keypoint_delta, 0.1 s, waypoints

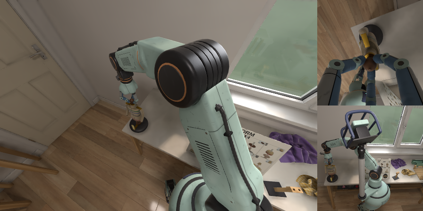R -159 490 421, -2 100 -1, 96 2 27, 21, tips 0 -19 146, 18 5 145, -15 12 145. Base. Camera 790, 0 79 61, 100 0 0

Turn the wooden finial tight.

R500499500506501499494501500t500500500i498501499m499498500 B500500500
